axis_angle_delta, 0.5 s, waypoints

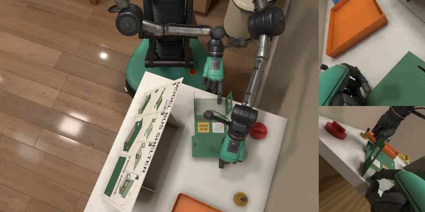R 395 191 -18, 40 -3 -92, 91 -6 40, 0, tips 33 78 95, 29 112 121, 5 41 64, -10 38 59, -22 38 54. L 651 207 26, -10 3 -99, -97 21 11, 16, tips 17 -26 107, 16 -71 110, 6 -43 75, -10 -40 66, -21 -39 60. Base. Camera 820 31 1049, -31 -5 -95, -3 100 -5

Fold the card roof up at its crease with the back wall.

right position: 0.0 -0.1 -0.4; rotation: -0.35 0.94 0.02 1.1; thumb: 0.0 0.0 0.0; index: 0.0 -0.9 0.3; middle: 0.0 0.0 0.0; ring: 0.0 0.0 0.0; little: 0.0 0.0 0.1
left position: -1.9 0.0 4.5; rotation: -0.06 0.00 1.00 0.8; gripper: 1.3; thumb: 0.0 0.0 0.0; index: 0.1 0.5 -0.3; middle: 0.0 0.0 0.0; ring: 0.0 0.0 0.0; little: 0.0 0.0 0.0
base: 0.0 0.0 0.0
